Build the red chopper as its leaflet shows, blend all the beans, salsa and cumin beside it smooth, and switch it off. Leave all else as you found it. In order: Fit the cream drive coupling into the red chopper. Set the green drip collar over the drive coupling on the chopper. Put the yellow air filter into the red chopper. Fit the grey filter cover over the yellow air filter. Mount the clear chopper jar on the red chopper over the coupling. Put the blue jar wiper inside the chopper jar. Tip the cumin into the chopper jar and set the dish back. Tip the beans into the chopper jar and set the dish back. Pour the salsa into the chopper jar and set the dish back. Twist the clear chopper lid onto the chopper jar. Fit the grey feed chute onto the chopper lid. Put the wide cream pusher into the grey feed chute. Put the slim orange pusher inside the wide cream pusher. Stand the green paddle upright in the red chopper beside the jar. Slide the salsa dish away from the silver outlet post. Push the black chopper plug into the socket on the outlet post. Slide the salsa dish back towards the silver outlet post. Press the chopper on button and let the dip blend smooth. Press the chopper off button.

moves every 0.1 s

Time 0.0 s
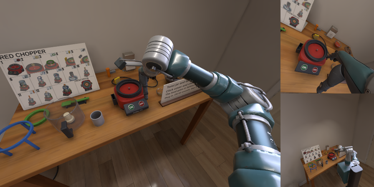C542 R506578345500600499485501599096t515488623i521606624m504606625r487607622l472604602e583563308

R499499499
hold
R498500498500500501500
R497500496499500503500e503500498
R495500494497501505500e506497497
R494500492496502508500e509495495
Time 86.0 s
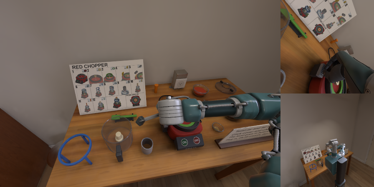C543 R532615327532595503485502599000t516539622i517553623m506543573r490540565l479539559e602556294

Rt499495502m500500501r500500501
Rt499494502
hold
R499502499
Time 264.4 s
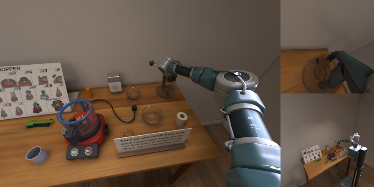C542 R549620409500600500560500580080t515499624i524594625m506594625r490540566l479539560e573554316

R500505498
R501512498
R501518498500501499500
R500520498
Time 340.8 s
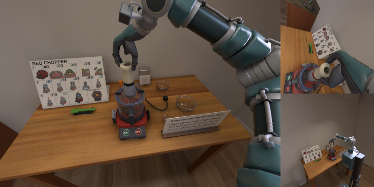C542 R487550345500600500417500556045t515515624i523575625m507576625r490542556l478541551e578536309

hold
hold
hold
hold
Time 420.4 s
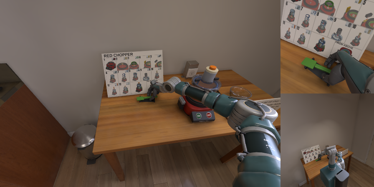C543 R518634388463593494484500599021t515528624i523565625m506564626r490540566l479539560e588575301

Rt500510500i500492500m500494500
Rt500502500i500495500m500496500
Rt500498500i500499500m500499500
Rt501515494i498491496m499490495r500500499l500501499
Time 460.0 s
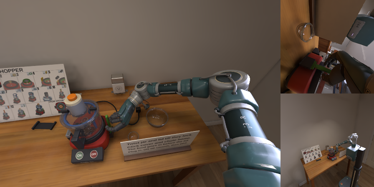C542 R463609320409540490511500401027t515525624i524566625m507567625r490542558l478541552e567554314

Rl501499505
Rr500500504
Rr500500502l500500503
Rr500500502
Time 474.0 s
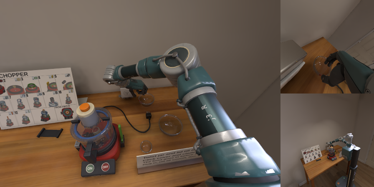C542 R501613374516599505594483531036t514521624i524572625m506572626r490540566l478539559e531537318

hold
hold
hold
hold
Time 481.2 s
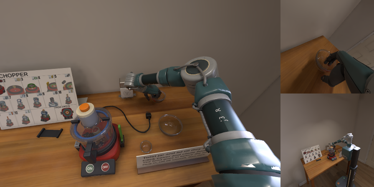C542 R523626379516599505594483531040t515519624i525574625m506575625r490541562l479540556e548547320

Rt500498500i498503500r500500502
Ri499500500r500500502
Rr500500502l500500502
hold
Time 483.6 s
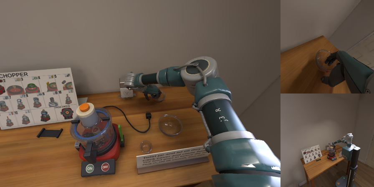C542 R523626379516599505594483531041t515519624i524575625m506574625r490540566l479539560e548547320

hold
hold
hold
hold
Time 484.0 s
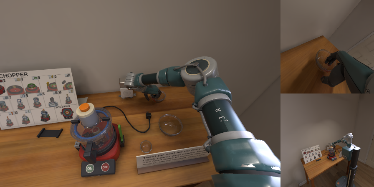C542 R523626379516599505594483531041t515519624i524575625m506574625r490540566l479539560e548547320

hold
hold
hold
hold
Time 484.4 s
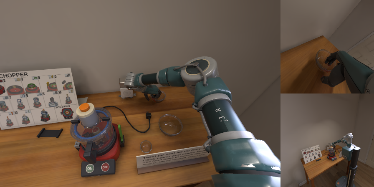C542 R523626379516599505594483531041t515519624i524575625m506574625r490540566l479539560e548547320

hold
hold
hold
hold
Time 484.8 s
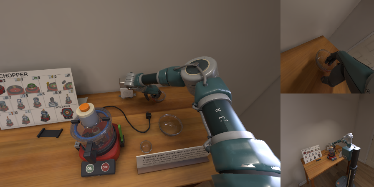C542 R523626379516599505594483531041t515519624i524575625m506574625r490540566l479539560e548547320

hold
hold
hold
hold
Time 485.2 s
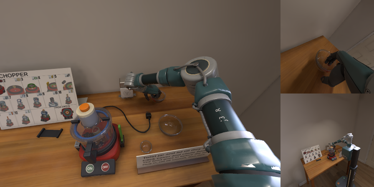C542 R523626379516599505594483531041t515519624i524575625m506574625r490540566l479539560e548547320

hold
hold
hold
hold
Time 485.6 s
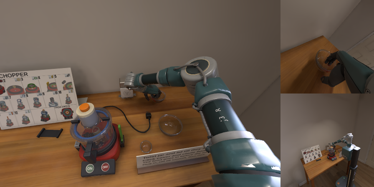C542 R523626379516599505594483531041t515519624i524575625m506574625r490540566l479539560e548547320

hold
hold
hold
hold
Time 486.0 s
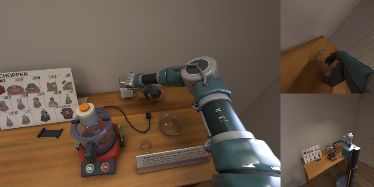C542 R523626379516599505594483531041t515519624i524575625m506574625r490540566l479539560e548547320

hold
R500495499t500497500i500503500m500504500
R500489499t500493500i500507500m500507500
R499479498t500494500
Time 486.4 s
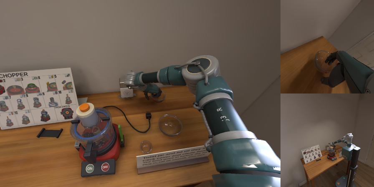C542 R524624379516599505594483531049t515515624i524579625m506579625r490540566l479539560e549546320

R498474496
R497475490502501501500
R496483481503503503500
R493494469504505506500
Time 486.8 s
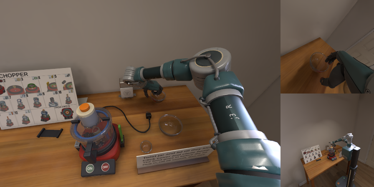C542 R522615375513599508595485528053t515513624i524581625m506581625r490540566l479539560e552540319

R491504460505506508500
R490509455507506509500
R490510455507507509500
R491509458506507508500
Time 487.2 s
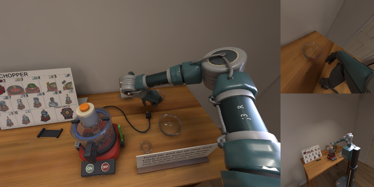C542 R514619359503599517598494519053t515513624i524581625m506581625r490540566l479539560e555540319

R492508463504506507500
R493506473503504505500
R496504483502502503500
hold
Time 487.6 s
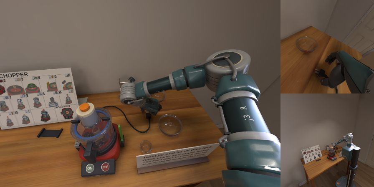C542 R512621350497598521599500514053t515513624i524581625m506581625r490540566l479539560e558541318

R499500497
hold
hold
hold
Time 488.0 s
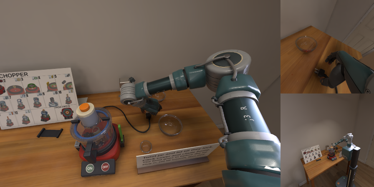C542 R512621349497598521599500514053t515513624i524581625m506581625r490540566l479539560e558541318

hold
hold
hold
hold
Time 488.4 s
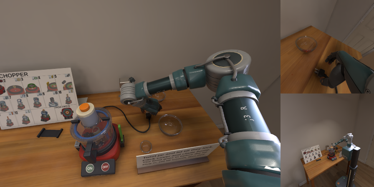C542 R512621349497598521599500514053t515513624i524581625m506581625r490540566l479539560e558541318

hold
hold
hold
hold
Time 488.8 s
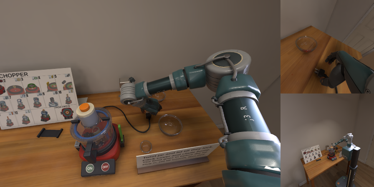C542 R512621349497598521599500514053t515513624i524581625m506581625r490540566l479539560e558541318

hold
hold
hold
hold
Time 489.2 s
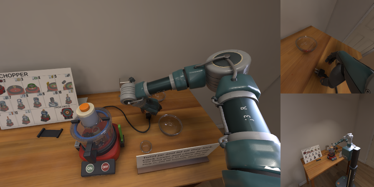C542 R512621349497598521599500514053t515513624i524581625m506581625r490540566l479539560e558541318

hold
hold
hold
hold
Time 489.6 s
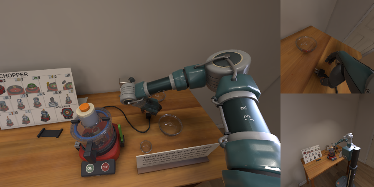C542 R512621349497598521599500514053t515513624i524581625m506581625r490540566l479539560e558541318

hold
hold
hold
hold
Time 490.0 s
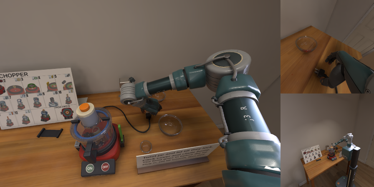C542 R512621349497598521599500514053t515513624i524581625m506581625r490540566l479539560e558541318

hold
hold
hold
hold
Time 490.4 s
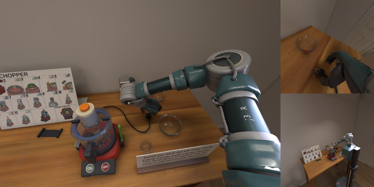C542 R512621349497598521599500514053t515513624i524581625m506581625r490540566l479539560e558541318

hold
hold
hold
hold
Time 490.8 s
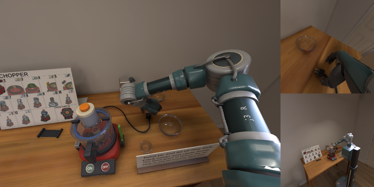C542 R512621349497598521599500514053t515513624i524581625m506581625r490540566l479539560e558541318

hold
hold
hold
hold
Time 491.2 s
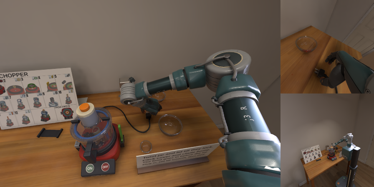C542 R512621349497598521599500514053t515513624i524581625m506581625r490540566l479539560e558541318

hold
hold
hold
hold
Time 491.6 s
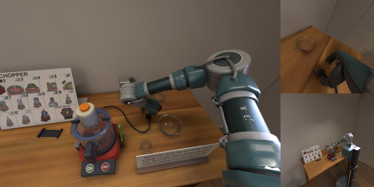C542 R512621349497598521599500514053t515513624i524581625m506581625r490540566l479539560e558541318

hold
R498502499
R498506499
R498513500
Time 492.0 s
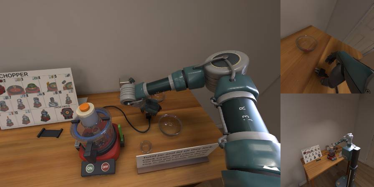C542 R511623350497598521599500514053t515513624i524581625m506581625r490540566l479539560e558542319

R498517500
R498518500
R499516500
R499515499
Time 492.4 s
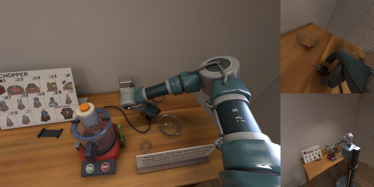C542 R511629350497598521599500514053t515513624i524581625m506581625r490540566l479539560e556546320

R499513499e497504501
R499508499
hold
hold
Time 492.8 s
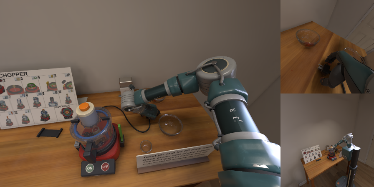C542 R515632349498598521599500513053t515513624i524581625m506581625r490540566l479539560e559546319

hold
Rt500506500i500495500m500496500
Rt500511500i500490500m500490500
Rt500513500i500488500m500488500
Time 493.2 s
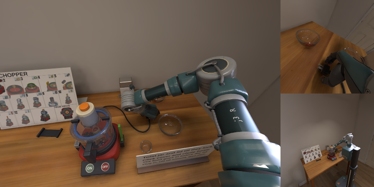C542 R515632349498598521599500513045t515517624i524577625m506577625r490540566l479539560e559546319

Rt500511500i500488500m500488500
Rt500502500i500498500m500498500
Rt501515495i499493498m500493497r500501498l500501498
Rt504535486i498485495m499485493r500500497l500500497
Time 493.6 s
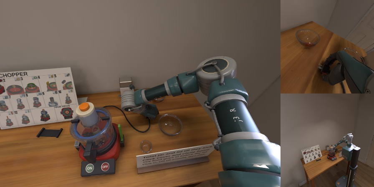C542 R515632349498598521599500513029t515525624i524569625m506569625r490540566l479539559e559546319

Rt506547475i497476491m499477489r500500497l501500497
Ri497476491m499477489r500500497l501501497
Rt506546475i497473490m499475488r500500497l501501497
Rm499474488r500500497
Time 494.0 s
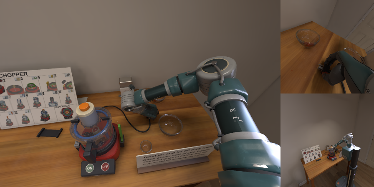C542 R515632349498598521599500513025t515528623i525568625m506569624r490540561l479540555e559546319

Rt506545476m499475489r500500497l500500498
Rt506544478i495477492m497476490r500501497l500500498
Rt508541480i494481493m494478491l500500498
Rt508538482i495482494m496479491r500501498l500501498
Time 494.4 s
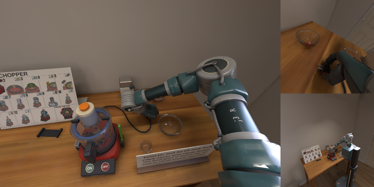C542 R515632349498598521599500513025t514527624i524567625m507568625r490541558l479540553e559546319

Rt508535485i497483494m498481492r500501498
Rt506533486i498483495m498483493
Rt506532487i498484495m499484494r499501499l500501499
Rr499501499
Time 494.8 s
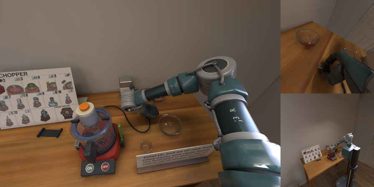C542 R515632349498598521599500513026t516527624i524568625m506568625r490542556l478542551e559546319

hold
Ri498482494r500501499
Rt503533486m500483493
hold
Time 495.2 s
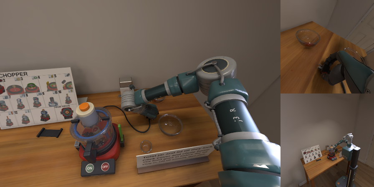C542 R515632349498598521599500513026t516527624i524568625m506568625r490543556l478542551e559546319

hold
hold
hold
hold
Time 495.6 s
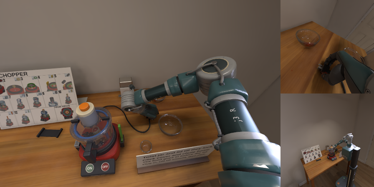C542 R515632349498598521599500513026t516527624i524568625m507568625r490543556l478542551e559546319

hold
hold
Rt503532487m499484493
hold
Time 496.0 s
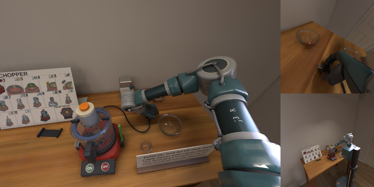C542 R515632349498598521599500513026t516527624i524568625m507568625r490543556l478542551e559546319

hold
hold
hold
hold
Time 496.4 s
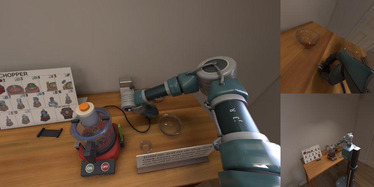C542 R515632349498598521599500513026t516527624i524568625m507568625r490543556l478542551e559546319

hold
hold
hold
hold
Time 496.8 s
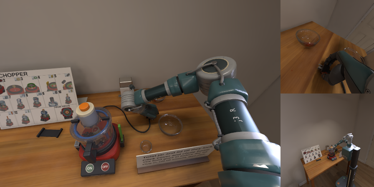C542 R515632349498598521599500513026t516527624i524568625m507568625r490543556l478542551e559546319

hold
hold
hold
hold
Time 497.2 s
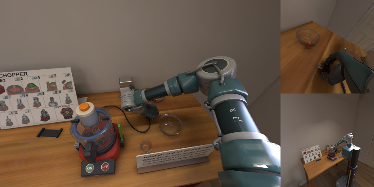C542 R515632349498598521599500513026t516527624i524568625m507568625r490543556l478542551e559546319

hold
hold
hold
hold
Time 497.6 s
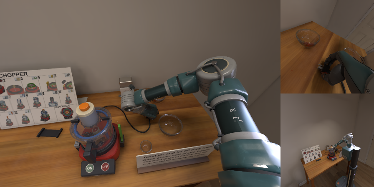C542 R515632349498598521599500513026t516527624i524568625m507568625r490543556l478542551e559546319

hold
hold
hold
hold
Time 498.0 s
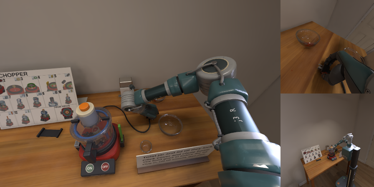C542 R515632349498598521599500513026t516527624i524568625m507568625r490543556l478542551e559546319

hold
hold
Rt502533487m499484494
hold
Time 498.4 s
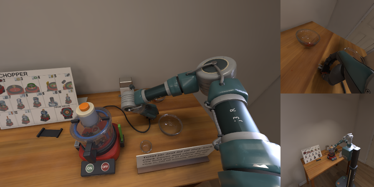C542 R515632349498598521599500513026t515527624i524568625m507568625r490543556l478542551e559546319

hold
hold
hold
hold
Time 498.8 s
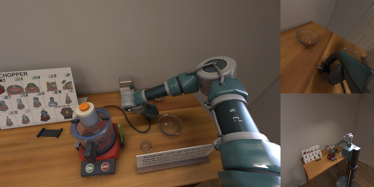C542 R515632349498598521599500513026t515527624i524568625m506568625r490543556l478542551e559546319

hold
hold
R499495499500500501500
R499490499500500502500
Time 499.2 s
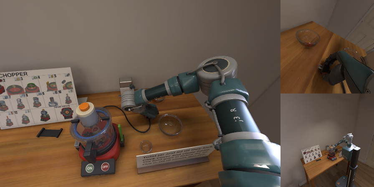C542 R515631349497598521599501513026t514527624i524567625m506568625r490543556l478542551e559546319

R500481499499500503500
R500475499499500504500
R498472500499500505500
R495474502499500507500
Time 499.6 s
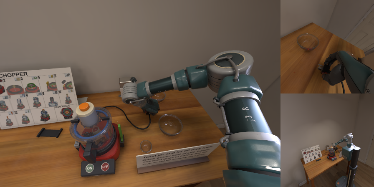C542 R514622349491598519599507513026t514527624i524567625m506568625r490543556l478542551e564541317

R493480505498500512500
R491486509497500519500
R489493511496500523500t505532487
R486497512496500525500
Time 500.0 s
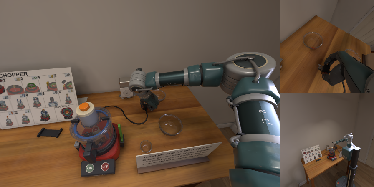C542 R510617353465593515594533512026t514527624i524567625m506568625r490543556l478542551e573540314

R483499513496500525500
R483499514497500525500
R483500514497500525500
R483500513496500525500
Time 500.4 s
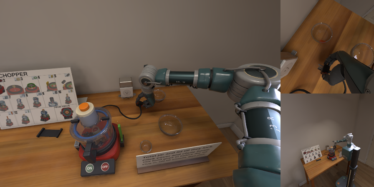C542 R503616359439578512579560510026t515527624i524567625m506568625r490543556l478542551e581547311

R482500513496499525500e514518494
R482500513496499525500
R482500514496500526500
R481501513496500526500t505533486m499483493
